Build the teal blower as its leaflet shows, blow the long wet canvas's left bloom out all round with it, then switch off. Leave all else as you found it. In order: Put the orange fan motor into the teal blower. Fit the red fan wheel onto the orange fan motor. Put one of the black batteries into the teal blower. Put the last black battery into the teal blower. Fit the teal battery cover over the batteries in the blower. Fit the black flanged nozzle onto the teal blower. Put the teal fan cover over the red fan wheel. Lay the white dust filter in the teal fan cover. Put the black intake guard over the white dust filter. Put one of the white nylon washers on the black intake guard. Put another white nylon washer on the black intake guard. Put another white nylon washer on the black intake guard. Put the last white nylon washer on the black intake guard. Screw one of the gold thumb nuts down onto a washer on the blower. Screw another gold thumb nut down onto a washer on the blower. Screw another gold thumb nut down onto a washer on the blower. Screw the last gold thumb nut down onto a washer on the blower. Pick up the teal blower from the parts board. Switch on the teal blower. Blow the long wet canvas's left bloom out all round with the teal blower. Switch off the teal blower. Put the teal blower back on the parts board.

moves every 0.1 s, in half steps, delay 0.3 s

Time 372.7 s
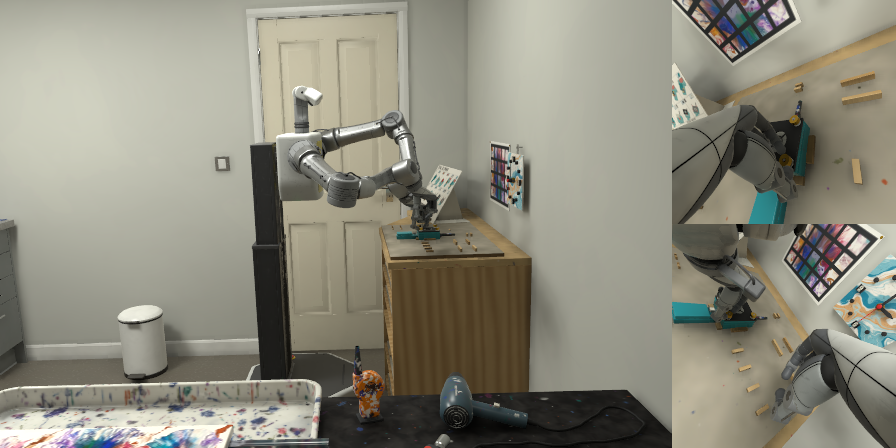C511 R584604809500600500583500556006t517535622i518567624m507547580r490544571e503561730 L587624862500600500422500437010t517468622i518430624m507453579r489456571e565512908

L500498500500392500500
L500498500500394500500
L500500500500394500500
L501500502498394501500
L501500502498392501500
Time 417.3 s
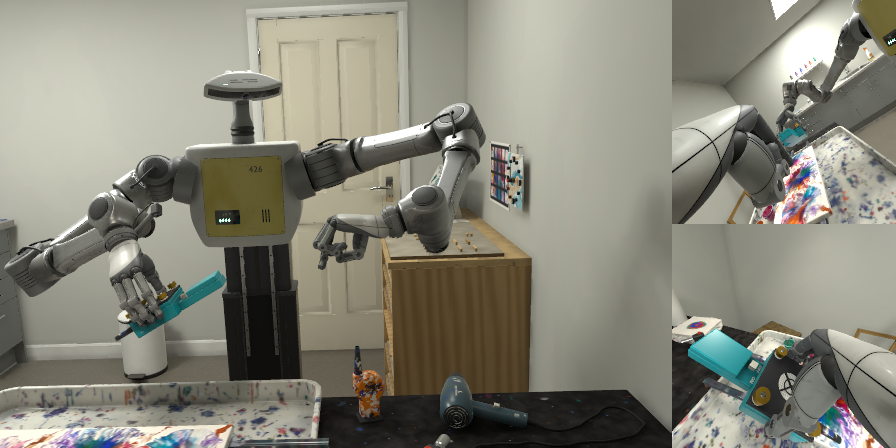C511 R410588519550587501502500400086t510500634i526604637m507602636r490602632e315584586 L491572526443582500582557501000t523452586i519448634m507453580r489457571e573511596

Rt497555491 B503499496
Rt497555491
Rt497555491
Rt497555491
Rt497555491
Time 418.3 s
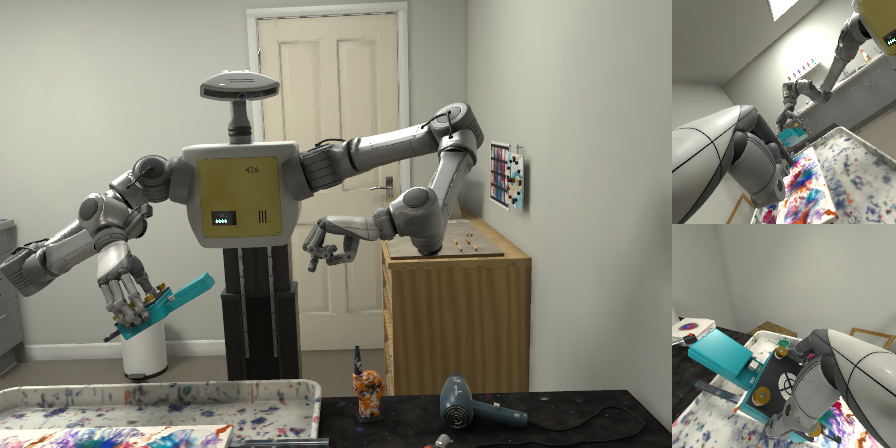C511 R406588516550587499500500400086t510500634i526604637m507602636r490602632e312584586 L487572522443582501582558499000t523452586i519448634m507453580r489457571e570511589

Rt497556491
Rt497556491 L497498503
Rt496555491 L483496499499500496500
Rt496555491 L465492497499500492500
Rt496556491 L443486494500500487500
Rt496556491 L425482490499500485500
Rt496556491 L411480486500500481500
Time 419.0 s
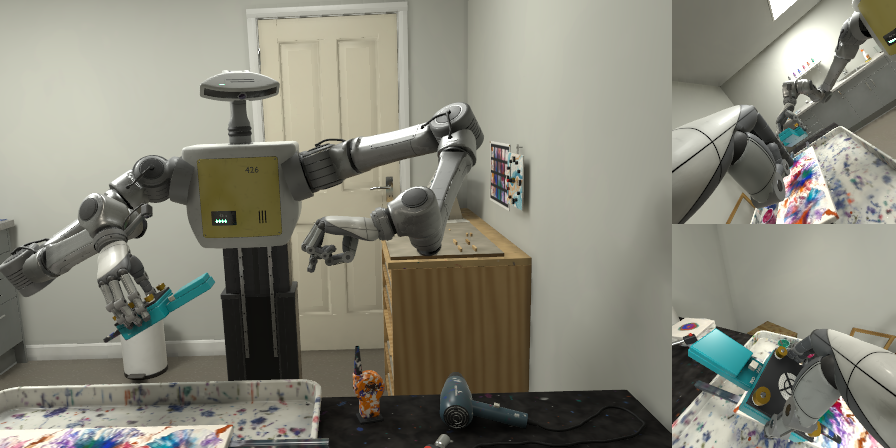C511 R406588516550587499500500400086t510500634i526604637m507602636r490602632e312584586 L485572522443582501582557499000t523452586i519448634m507453580r489457571e569511589

Rt496556491 L400480485499500479500e434458442
Rt496556491 L393478484499498477500
Rt496556491 L391476484499498477500
Rt496556491 L391476484499500477500
Rt496556491 L391478484497500478500
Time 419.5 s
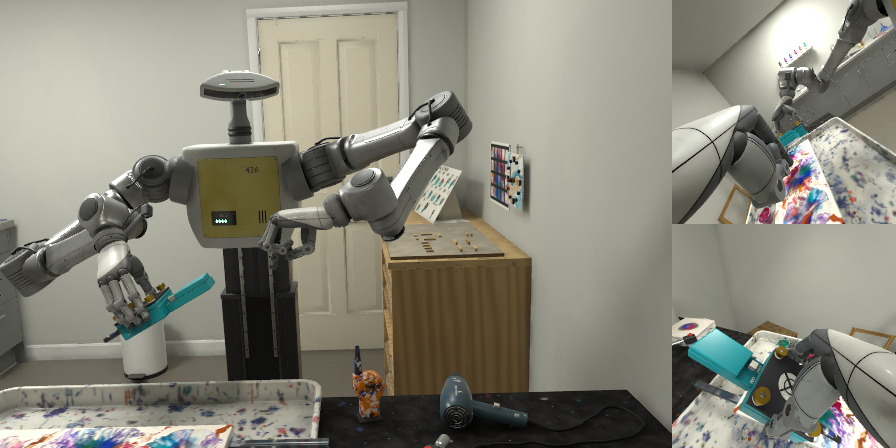C511 R406588516550587499499500400086t510500634i526604637m507602636r490602632e312583586 L462568517459591501591541499000t523452586i519448634m507453580r489457571e554500575

Rt496556491 L394478486497498478500
Rt496556491 L396478485499498479500
Rt496556491 L406484485498500482500
Rt496556491 L423492490497500484500
Rt496556491 L448516497
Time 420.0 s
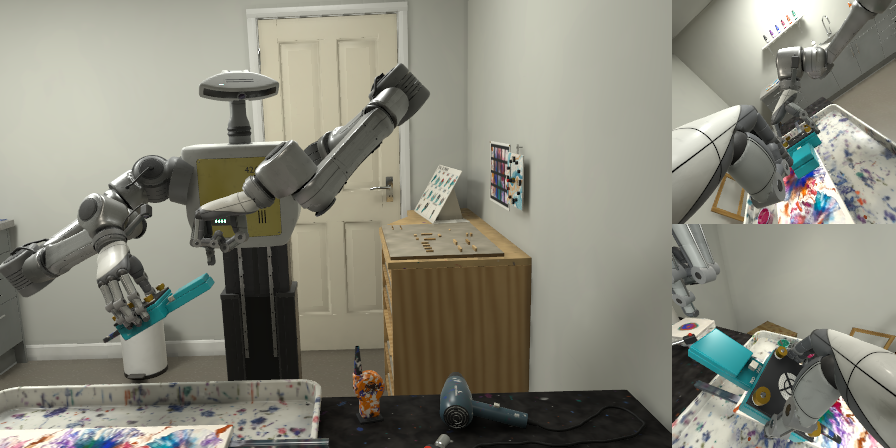C511 R405588516550587499500500400086t510500634i526604637m507602636r490602632e312584586 L436564513477597501597523499000t523452586i519448634m507453580r489457571e531488564

Rt496556491r500491501 L470542500499498498500
Rt496556491 L484556501
Rt496556491 L486554503
Rt496556490 L489546504e485532482
Rt496556490 L495534504
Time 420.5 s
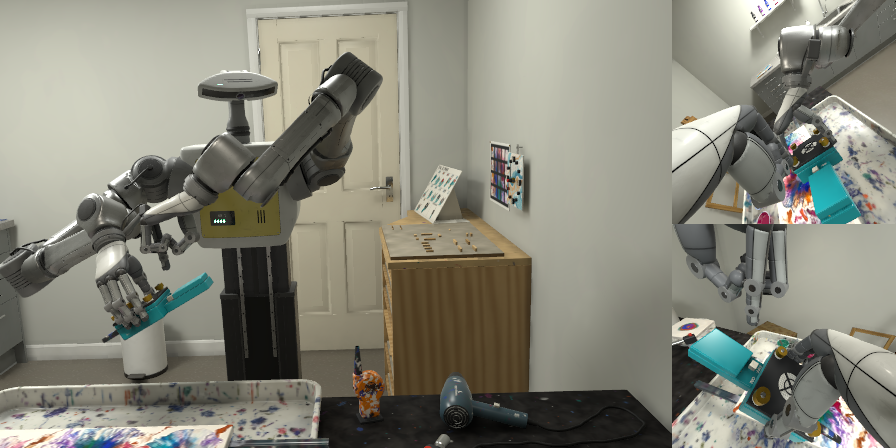C511 R405588516550586499500499400086t510500634i526604637m507602636r490603632e312584586 L417568510489599501599511500000t523452586i519448634m507453580r489457571e509487557

Rt496556490 L504524505
Rt496556490 L510520505
Rt496555490 L513516506
Rt496555490 L510508511
Rt496555490 L505500515
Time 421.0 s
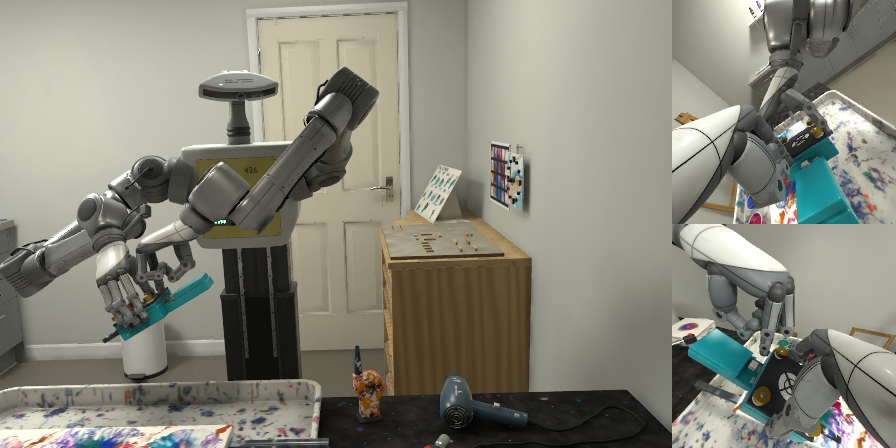C511 R405588516550586499500500400086t510501634i526604637m507602636r489603632e312584586 L415578510489599500599511500000t523452586i519448634m507453580r489457571e507492554

Rt496555490 L501498516
Rt496555491 L502498518
Rt496556491 L503498520
Rt496557491 L501498516
Rt496556491
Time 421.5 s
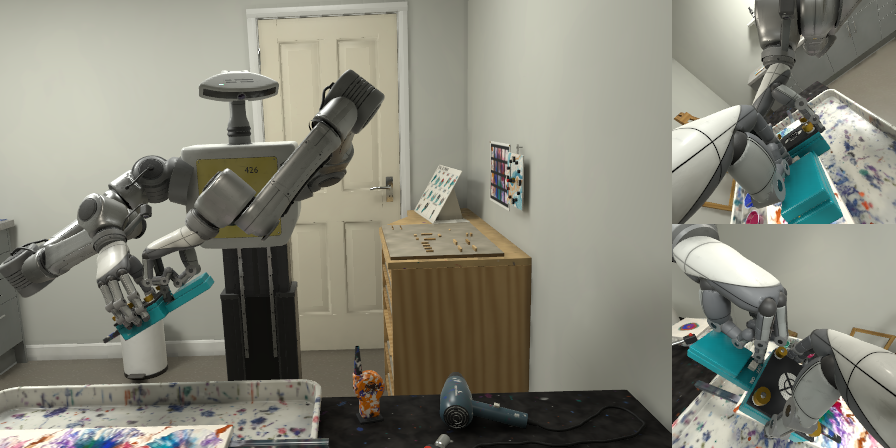C511 R405588517550586499500500400086t510500634i526603637m507602636r490603632e312584586 L417581512488599500599512500000t523452586i519448635m507453580r489457571e510493554

Rt496556491
Rt496556491
Rt496556491
Rt496556491 L501498504
Rt496556491 L503498503
Rt496556491 L506498504
Rt496556490
Rt496556490
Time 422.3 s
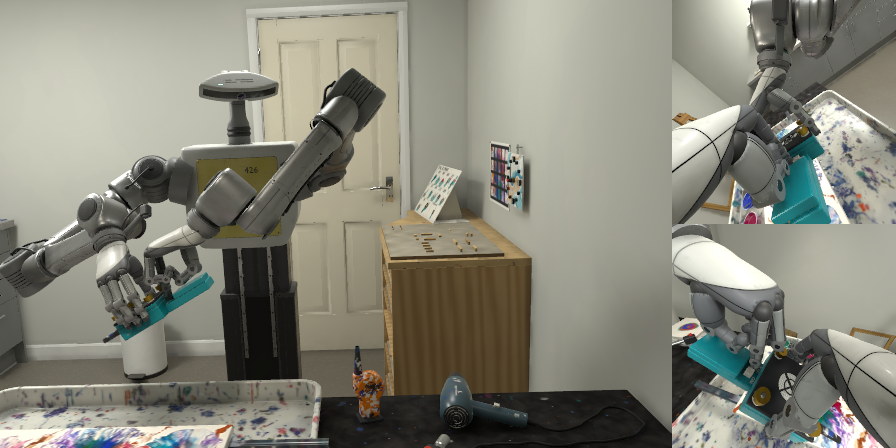C511 R405588516550586499500500400086t510500634i526603637m507602636r490602632e312584586 L417581514488599500599512500000t523452586i519448635m507453580r489457571e510492555

Rt496556491
Rt496556491
Rt496556491 L500496500
Rt496556490 L498492494500502500500
Rt496556490 L497482491
Rt496556490 L494468494
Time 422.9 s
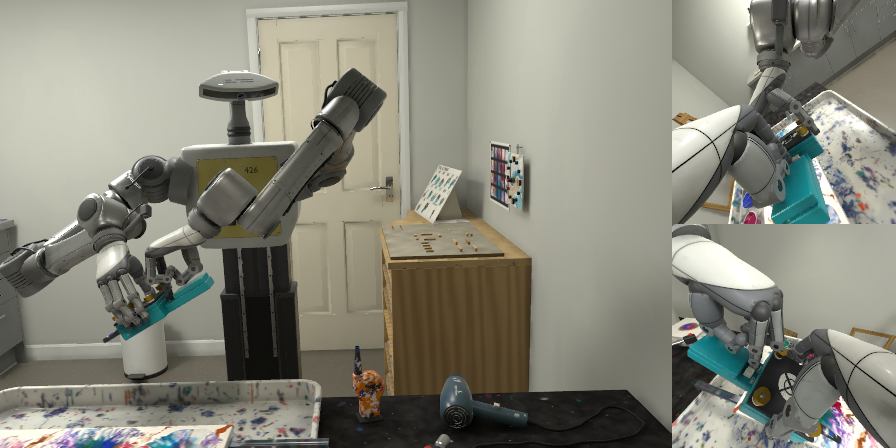C511 R405588516550586499500499400086t510500634i526603637m507602636r490602632e312584586 L417581514488599500599512500000t523452586i518448635m507453580r489457571e511492555

Rt496556491 L496452499
Rt496556491 L511438502
Rt496556490 L529432505
Rt496556490 L542438507499500503500
Rt496556490 L559458507501500508500
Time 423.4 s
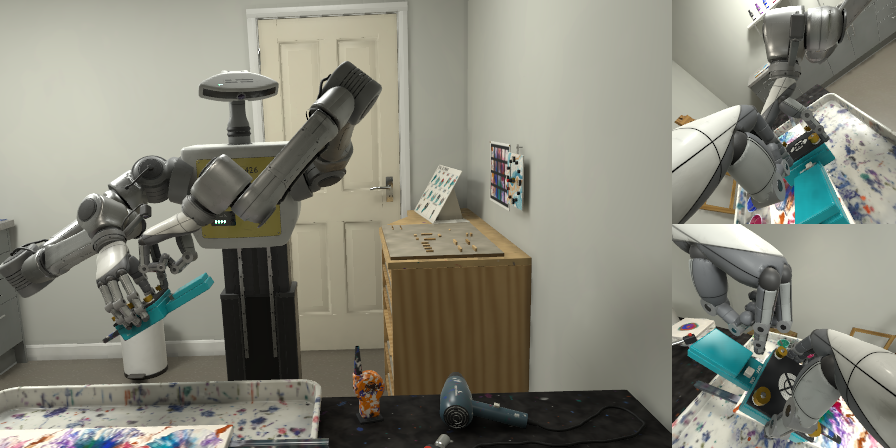C511 R405588516550586499500500400086t510500634i526603637m507602636r490602632e312584586 L416573512489599501599511499000t523452586i519448635m507453580r489457571e509488556

Rt496556490 L580486511501500515500
Rt496556490 L596508514500500519500
Rt496556490 L600516515501500521500
Rt496556490 L601516516501500521500
Rt496556490 L599516517502502518500
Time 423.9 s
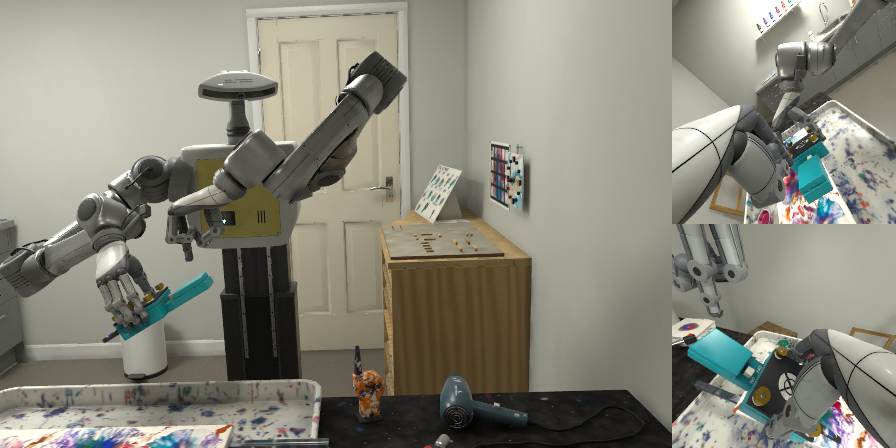C511 R405588516550586499500500400086t510500634i526603637m507602636r490602632e312584586 L434563514479598500598521499000t523452586i519448635m507453580r489457571e529486565

Rt496556490 L597516518502502518500
Rt496556490 L594516516501500521500e573548541
Rt496556490r501492500 L594516516501500521500
Rt496556490 L596518516502502518500
Rt496556490 L592516515502502518500
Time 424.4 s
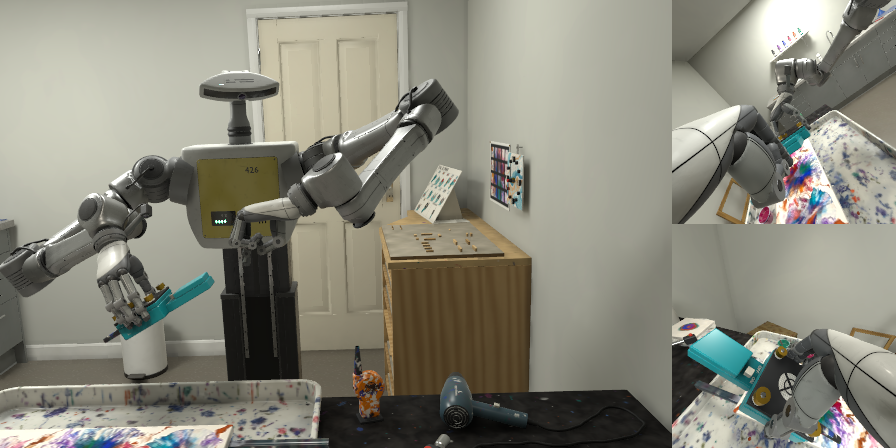C511 R405588516550586499500500400086t510500634i526603637m507602636r490602632e312584586 L460567518460592500592540499000t523452586i519448635m507453580r489457571e556500576

Rt496556490r500491500 L582514512501500516500
Rt496556490 L568512513501500515500
Rt496556490r500490501 L550508510499502511500
Rt496556490 L532506506500500506500
Rt496556490 L512502504
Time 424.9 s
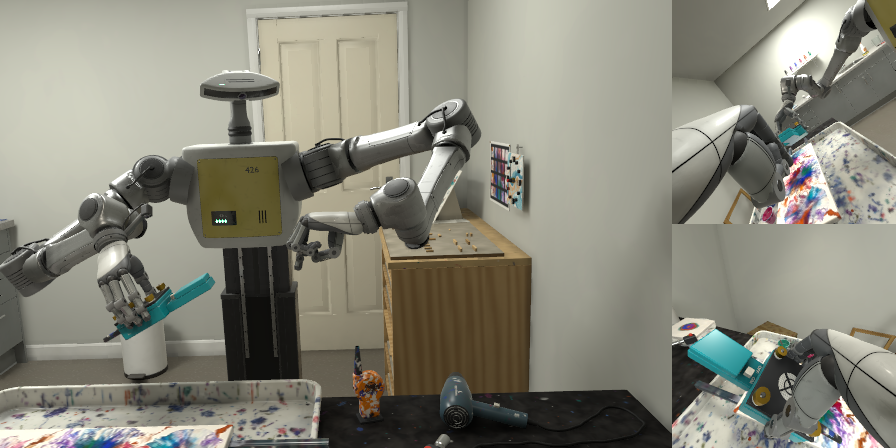C511 R406588516550587499500500400086t510500634i526603637m507602636r490602632e312584586 L483571522445584500584555499000t523452586i519448635m507453580r489457571e569510588

Rt496556490
Rt496556490 L497498503
Rt496556490
Rt496556490
Rt496556490
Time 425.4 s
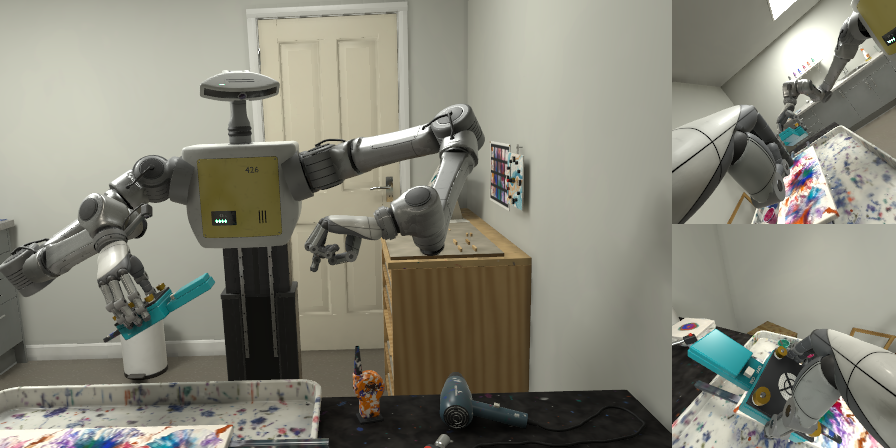C511 R406588516550587499500500400086t510500634i526603637m507602636r490602632e312584586 L488572522443582500582557499000t523452586i519448635m507453580r489457571e571512590

Rt496556490 L497498503
Rt496557490
Rt496557490
Rt496557490
Rt496556490
Rt496557490
R503498490499502492500t496557490
R509498476498506482500t496557490
R516500461497510472500t496557490r500491500 L498498501
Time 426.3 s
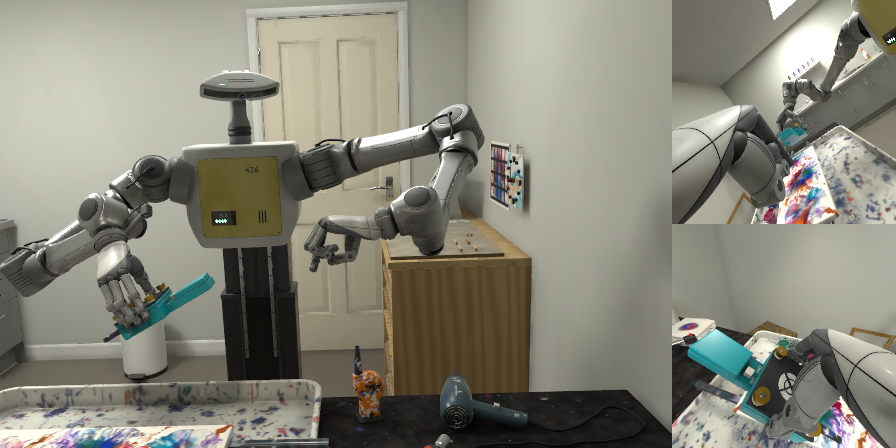C511 R406588516550587499500500400086t510500634i526603637m507602636r490602632e312584586 L487572522443582500582557499000t523452586i519448635m507453580r489457571e571512590

R523502450495512461500t496557490
R525502443495514455500t496557490
R526504438495514453500t496557490r500490501
R529506437495514453500t496557490
R529504437495516453500t496557490
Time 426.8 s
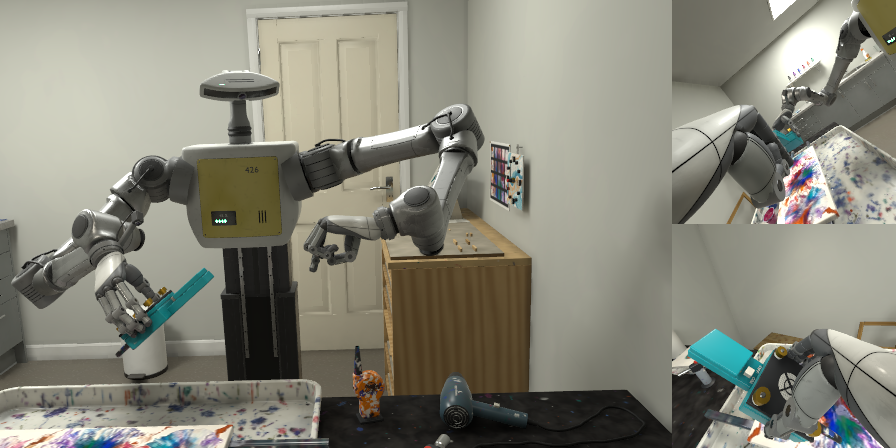C511 R412588504572569492491499400086t510500634i526603637m507602636r490602632e320595589 L487572522443582500582557499000t523452586i519448635m507453580r489457571e570512590

R531504437495516453500t496557490
R532506438495516453500t496557490
R529508444493516456500t496557490
R526512451495516460500t496557490
R518516466498512469500t496557490
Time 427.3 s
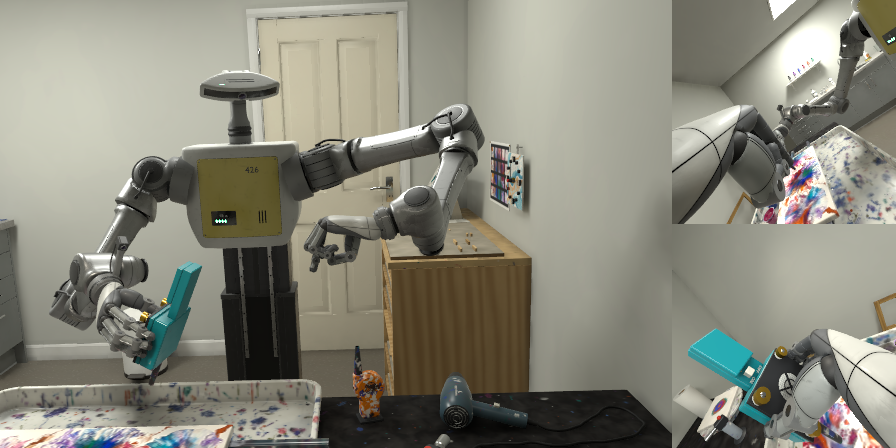C511 R421588485593532480478502402086t510500634i525603637m507602636r489602632e340611591 L487572522443582500582557499000t523452586i519448635m507453580r489457571e571512590

R509520482498508482500t496557490
R502524493497504491500t496557490
R497530499499502496500t496557490
R496536501t496557490
R496538506t496557490
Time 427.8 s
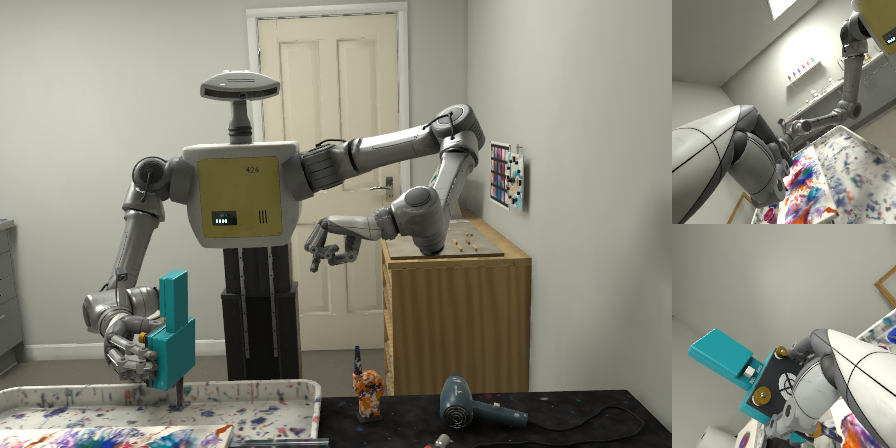C511 R426592476595510472471505404086t510500634i525603637m507602636r489602632e355617593 L487572522443582500582557499000t523452586i519448635m507453580r489457571e571512590

R496536508t496557490
R494530506t496557490
R495518504t496557490
R497506503t496557490
Rt496557490
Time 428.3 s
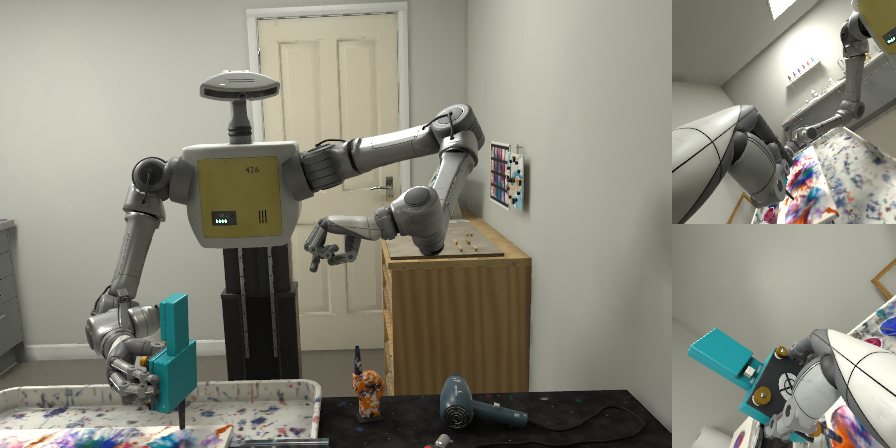C511 R425603477595509471471505405086t510500634i525603637m507602636r489602632e355619596 L487572522443582500582557499000t523452586i519448635m507453580r489457571e571512590

Rt496557490r501491500
Rt496557490
Rt496557490
Rt496557490r500490501
Rt496557490
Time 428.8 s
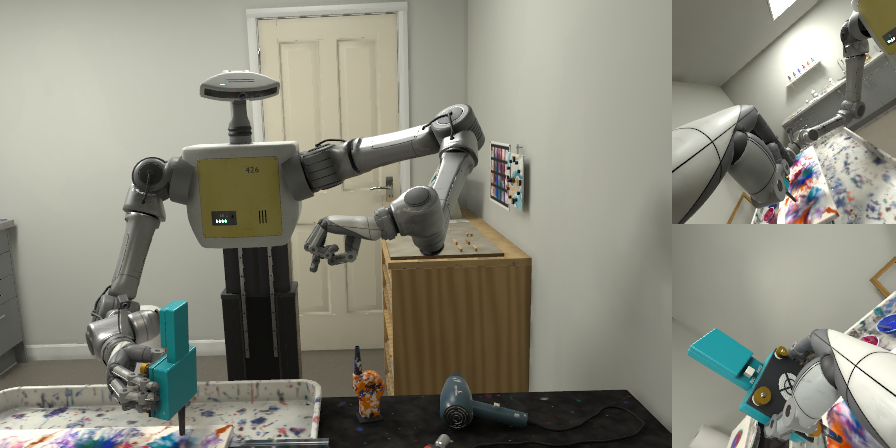C511 R425605477595509471470506405086t510500634i525603637m507602636r490602632e355620597 L487572522443582500582557499000t523452586i519448635m507453580r489457571e571512590

R497496503t496557490
Rt496557490
R496496501501500497500t496557490
Rt496557490
R496498501t496557490
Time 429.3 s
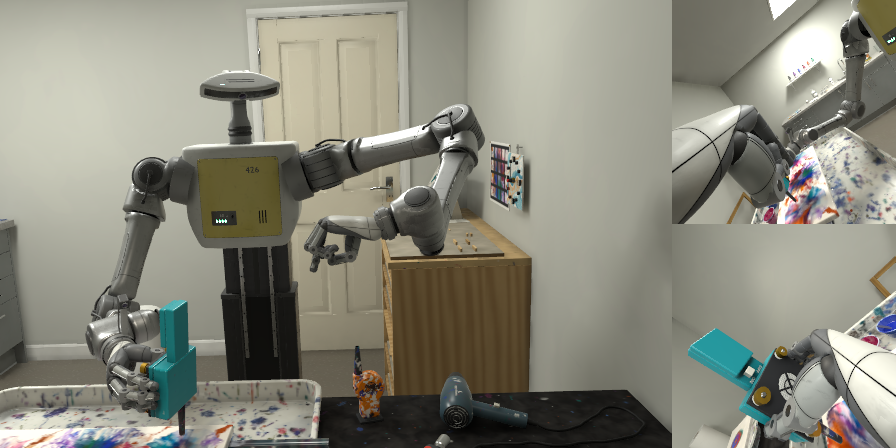C511 R425605477595509471470506405086t510500634i525603637m507602636r489602632e355620597 L487572522443582500582557499000t523452586i519448635m507453580r489457571e570512590

R496498501502500499500t496557490
R496496499t496557490
R497496499502500499500t496557490
R498498501502500499500t496557490
R498498501502500499500t496557490
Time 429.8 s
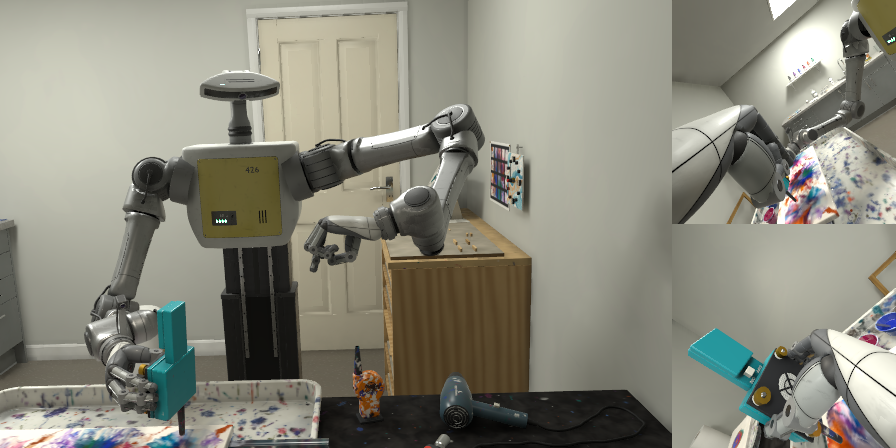C511 R424605476595508471471507405086t510500634i525603637m507602636r489602632e355620597 L487572522443582500582557499000t523452586i519448635m507453580r489457571e570512590

R498498501502500499500t496557490
R500496500503500501500t496557490
R500496500t496557490
R500496500503500501500t496557490
R500496500503500503500t496557490e499494490
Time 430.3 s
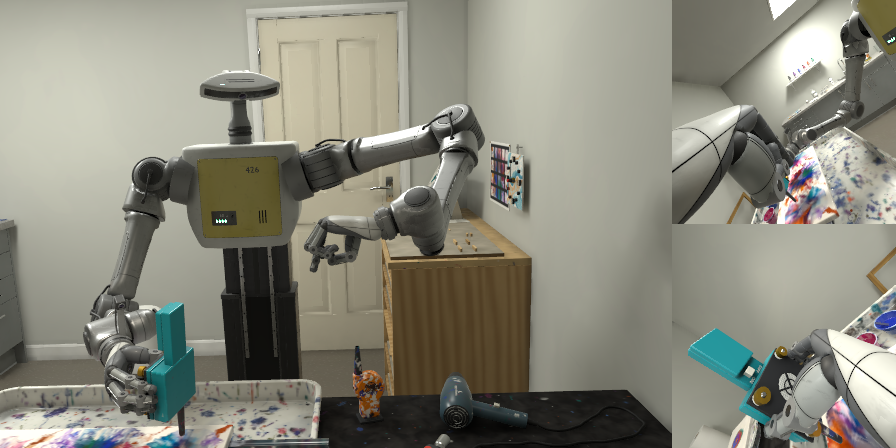C511 R424605476595509471471510405086t510500634i525603637m507602636r489602632e355619596 L487572522443582500582557499000t523452586i519448635m507453580r489457571e571512590

R502496499t496557490e499494490 Le492496490
R503496501501500502500t495557490e501494491
R501496502501500504500t495557490e502496493
R503496501t495557490e504496492
R503496503499500504500t495557490e504496492
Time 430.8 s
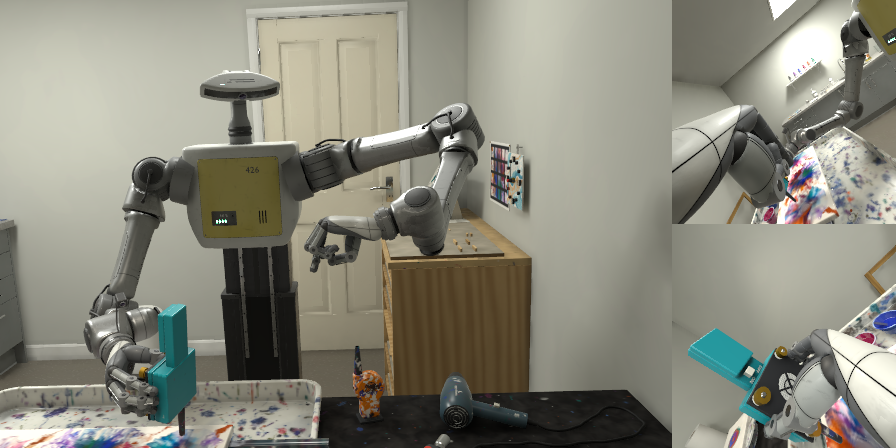C511 R425605475595511472470511405086t510500634i525603637m507602636r489602632e355619595 L487572522443582500582557499000t523452586i519448635m507453580r489457571e570511590

R503496503499500504500t495557490
R503496503499500504500t495557490
R503496503t495557490
R504496505497500503500t495557490
R504496505498498505500t495557490
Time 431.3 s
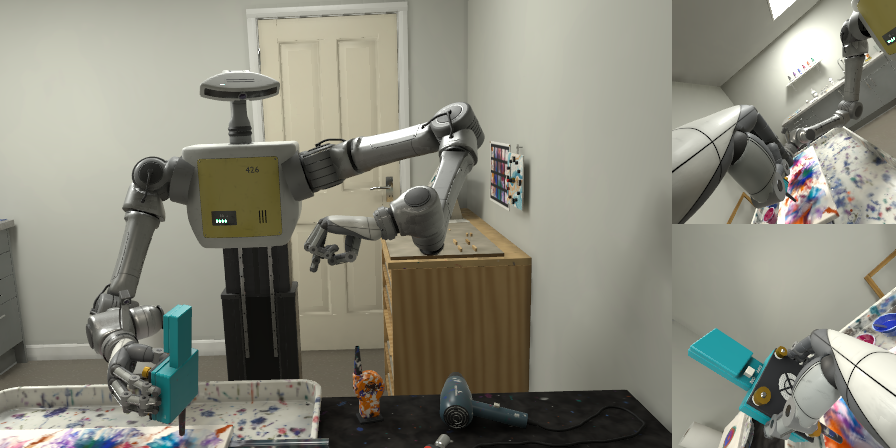C511 R426605475595515472470510405086t510500634i525603637m507602636r489602632e356618594 L487572522443582500582557499000t523452586i519448635m507453580r489457571e570511590

R502496506498498505500t495557490
R503496508497500503500t495557490
R503496508496500501500t495557490r501491500
R503494508494500502500t495557490
R501494508495500504500t495557490
